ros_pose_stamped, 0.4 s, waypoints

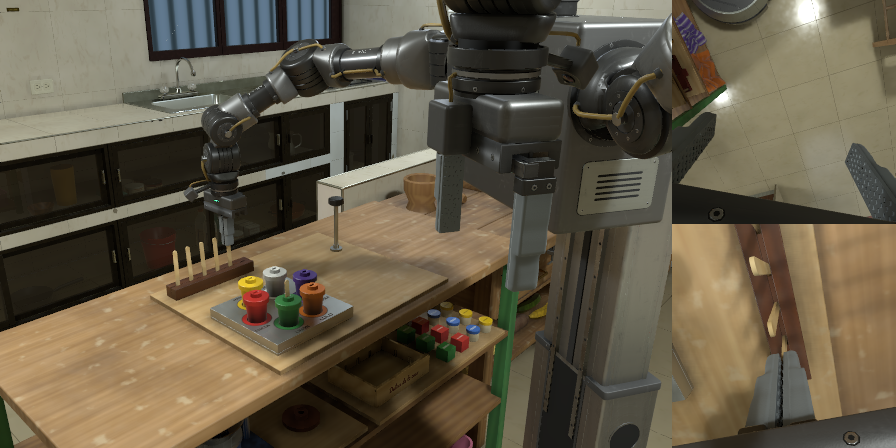R 485 -605 110, 0 0 -100, 51 -86 0, 2. L 381 423 490, 0 0 -100, 0 100 0, 110. Base. Camera 618 836 677, -26 -90 -35, -96 27 0
right_pose: {position: {x: 0.4853, y: -0.6051, z: 0.1103}, orientation: {x: 0.964, y: 0.265, z: -0.001, w: 0.000}}
right_gripper: {position: 0.0021}
left_pose: {position: {x: 0.3808, y: 0.4232, z: 0.4901}, orientation: {x: 0.000, y: -1.000, z: 0.000, w: 0.000}}
left_gripper: {position: 0.1100}
base: {forward: 0.0000, left: 0.0000, turn_left: 0.000}

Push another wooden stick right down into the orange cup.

right_pose: {position: {x: 0.4727, y: -0.5921, z: 0.1777}, orientation: {x: 0.964, y: 0.265, z: 0.003, w: 0.000}}
right_gripper: {position: 0.0000}
left_pose: {position: {x: 0.3808, y: 0.4230, z: 0.4903}, orientation: {x: 0.000, y: -1.000, z: 0.000, w: 0.000}}
base: {forward: 0.0002, left: 0.0000, turn_left: 0.000}
